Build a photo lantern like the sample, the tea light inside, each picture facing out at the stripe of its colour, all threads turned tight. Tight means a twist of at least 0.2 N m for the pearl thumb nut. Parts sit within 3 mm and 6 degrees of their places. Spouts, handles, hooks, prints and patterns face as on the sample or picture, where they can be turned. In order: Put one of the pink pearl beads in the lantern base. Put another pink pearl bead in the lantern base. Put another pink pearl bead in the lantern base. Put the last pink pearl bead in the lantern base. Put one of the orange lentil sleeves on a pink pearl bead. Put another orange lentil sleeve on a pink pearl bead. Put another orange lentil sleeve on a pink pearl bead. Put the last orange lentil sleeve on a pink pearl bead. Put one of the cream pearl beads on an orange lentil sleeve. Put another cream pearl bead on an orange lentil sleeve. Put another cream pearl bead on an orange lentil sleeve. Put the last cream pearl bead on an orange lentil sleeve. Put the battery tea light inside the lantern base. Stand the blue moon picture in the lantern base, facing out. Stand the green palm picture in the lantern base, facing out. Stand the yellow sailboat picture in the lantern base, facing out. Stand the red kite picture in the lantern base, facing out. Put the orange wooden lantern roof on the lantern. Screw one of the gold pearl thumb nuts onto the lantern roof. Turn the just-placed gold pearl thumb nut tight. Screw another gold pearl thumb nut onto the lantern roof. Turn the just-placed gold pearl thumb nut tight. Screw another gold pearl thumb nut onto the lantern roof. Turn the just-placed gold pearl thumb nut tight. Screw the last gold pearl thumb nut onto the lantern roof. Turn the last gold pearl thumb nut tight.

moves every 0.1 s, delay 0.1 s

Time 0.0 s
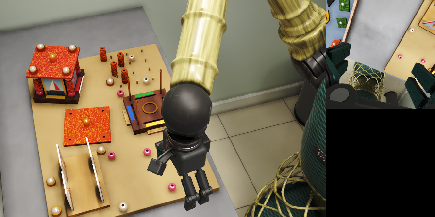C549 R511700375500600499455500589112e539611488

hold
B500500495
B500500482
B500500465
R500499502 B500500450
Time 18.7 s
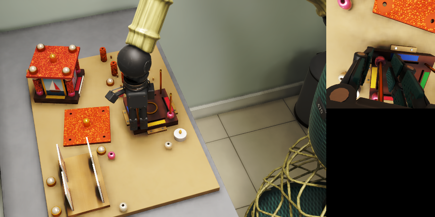C549 R481750458500600500488500599038e531607526

R500456499e519484516
R500448498e522482518
R498451495500501500500e519484511
R494462488e511490500
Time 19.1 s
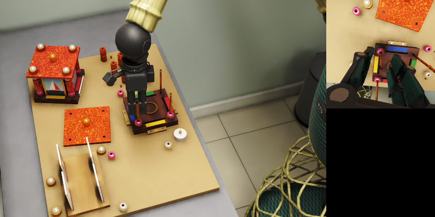C549 R481731458499600499488501599038e539600532

R486479475500503499500e496498483
R479496463500505499500e484505468
R474512456501505500500e475513457
R474523455500505500500
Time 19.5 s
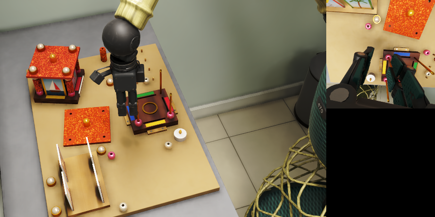C549 R475724446500600500494500600038e538598526

R480534464500504500500
R487542476499503501500
R494546488e480523480
R498543496e483522488
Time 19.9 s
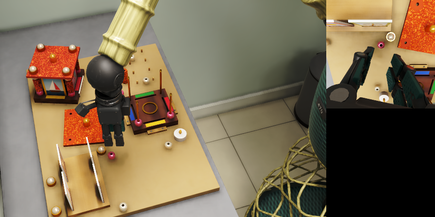C549 R467739432500600500499500600038e527607508

R501532500e488515492
R501517501e494508496
R501506500
R500502500500500500500
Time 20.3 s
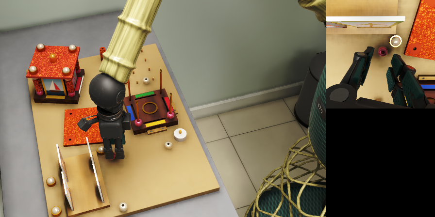C549 R467751432500600499499501600038e522614504

hold
R500500500
R501499501
hold
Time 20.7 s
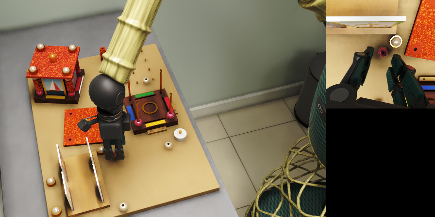C549 R467751432500600499499501600038e522615504

R500499501
R500499501
hold
hold
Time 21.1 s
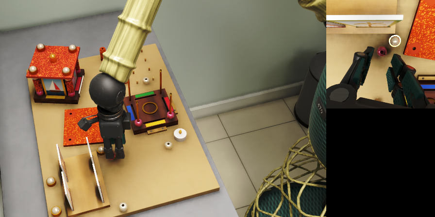C549 R467751433500600499499501600038e522614505

R501500499
hold
R500504499
R499511499
R499516499
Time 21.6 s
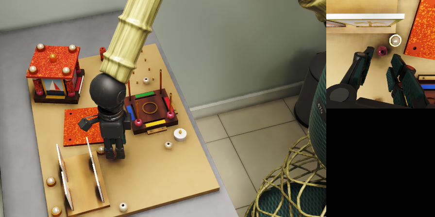C549 R467751432500600499499501600038e522615504

R500516500
R501511500
hold
R500500499
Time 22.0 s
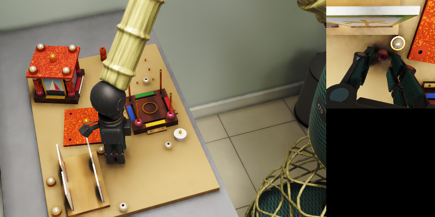C549 R467758432500600500499500600038e520618502

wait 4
R500500499
hold
hold
R500500500
hold
R500500500500500500478
hold
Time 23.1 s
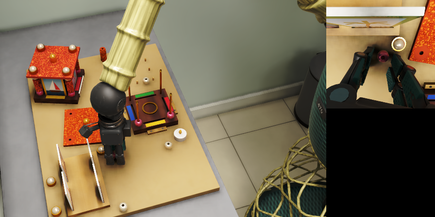C549 R467758432500600499499501600038e520618502

hold
hold
R500500500500500500491
R500498500
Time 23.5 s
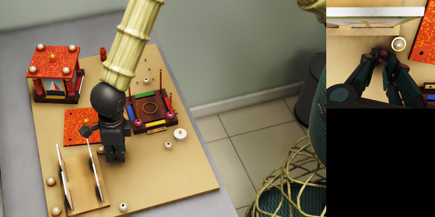C549 R467758432500600499499501600020e520618502

R500494500
R501481500e506491507
R501466500e511485511
R500452501e516478514
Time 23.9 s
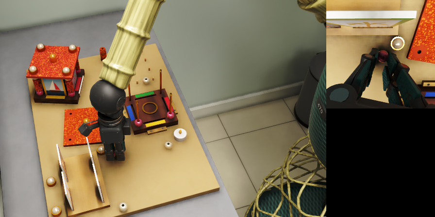C549 R467754432500600499499501600020e521616503

R501446504e519476518
R504451518e521476527
R507462535e523479536
R510472550e524483546
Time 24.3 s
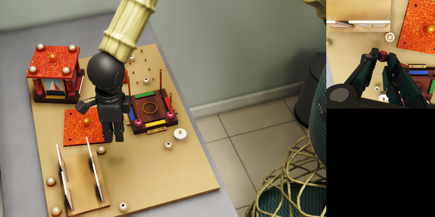C549 R467733435499600500499500600020e529606512

R513479559e526486551
R514484563e527489552
R513487563e528493551
R512490559e527496547
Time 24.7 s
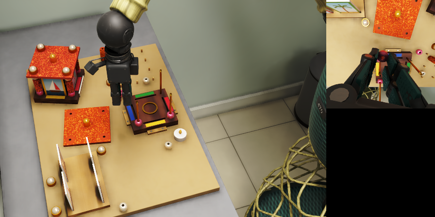C549 R472723459499600499499501600020e541599533

R511491552e525498541
R509494537e519499528
R505497521e510499515
R501499508e503499504
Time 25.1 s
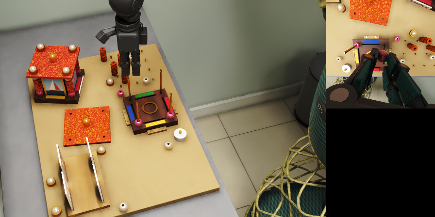C549 R477719481500600498499502600020e551598552

Re501499500
R500500500
hold
R500501499
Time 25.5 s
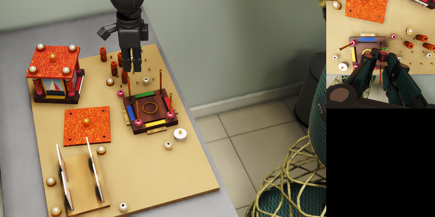C549 R477719483500600499499501600020e552598553

R500507497
R500514495
R500514496
R500510499
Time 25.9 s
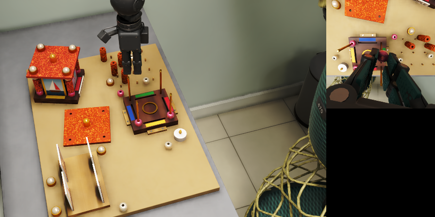C549 R477722483500600500499500600020e551598551

R500507500
R501508500e495504500
R500514499e493506499
R500522499e489508496
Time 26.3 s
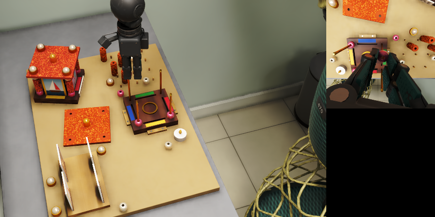C549 R477726482500600499499501600020e548599550

R501532500e485511493
R500538500e481513491
R500540500e480515490
R500537500e482514490
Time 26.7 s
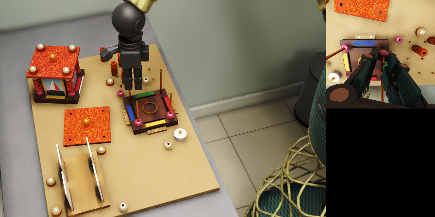C549 R477739482500600500499500600020e542604548

R501527500e487511493
R501516500e492506495
R501507499e496503497
hold
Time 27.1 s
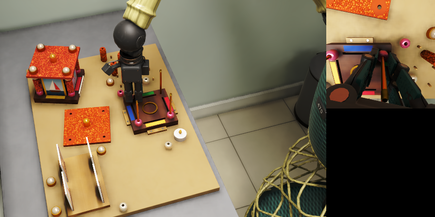C549 R477751482500600499499501600020e536609544

hold
hold
R500500500500500500517
R500500500
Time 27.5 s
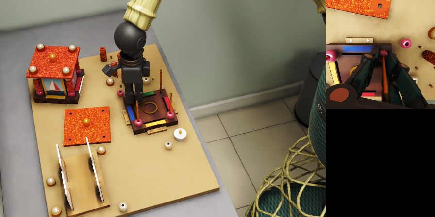C549 R477752482500600499499501600021e536609544

hold
hold
R501498500
R500497500
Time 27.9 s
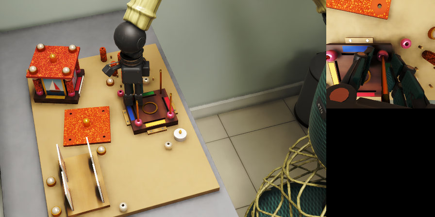C549 R477752482500600499499501600037e536609544

R500488500
R500475499
R501459499500499500500e520485512
R500445500500497500500e526483518
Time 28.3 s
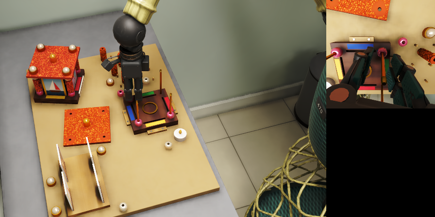C549 R477744482500600499499501600037e539607545

R496446503500485500500e523491524
R491460507500466500500e513507531
R487477509500452500500e503521534
R486488511500448500500e497527531
